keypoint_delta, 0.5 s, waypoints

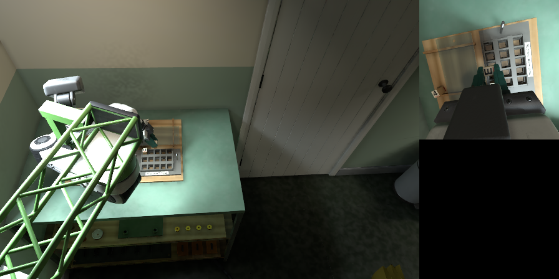R -203 1159 863, 43 90 4, 9 0 -100, 23. Base. Camera 1266, 4 79 61, 100 -6 0

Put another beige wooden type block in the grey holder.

R504510497503500475498500521 B500500500
